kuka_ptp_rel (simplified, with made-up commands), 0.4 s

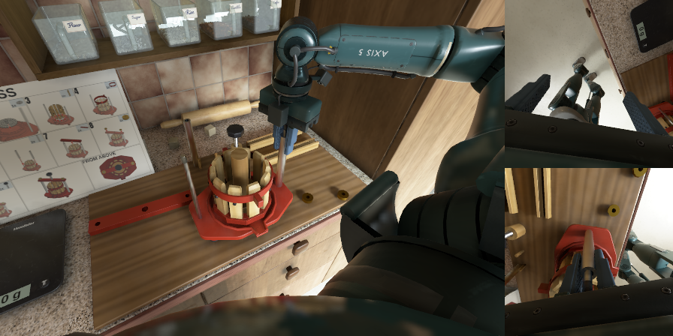R joints 122 78 -118 120 -83 89 -61, 368 -349 1084, 1 1 -100, -98 -19 -1, 18. L joints 134 71 -94 127 -55 111 -78, 282 281 1244, 0 0 -100, 65 -76 0, 110. Torso joints 479. Base. Head -38 45. Camera 94 -50 1410, 56 -44 -70, -61 -79 0

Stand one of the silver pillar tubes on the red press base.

R: PTP_REL {A1 -0.12, A2 -0.38, A3 0.04, A4 -0.25, A5 0.31, A6 0.12, A7 0.01}
R: GRIP(36.2)
L: PTP_REL {A1 -0.05, A2 0.12, A3 -0.02, A4 -0.05, A5 -0.08, A6 0.04, A7 -0.16}
